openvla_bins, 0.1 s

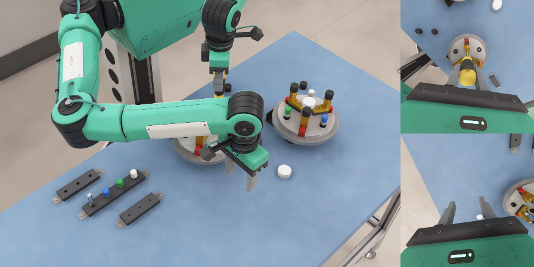R 92 99 1105, 1 67 75, -66 -56 51, 56. L 48 -136 1258, 1 66 75, -5 75 -66, 33. Base. Camera 1116, 0 -66 -75

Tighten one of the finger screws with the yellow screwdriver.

128 128 128 128 128 128 129 128 128 128 128 150 153 0 128 128 128
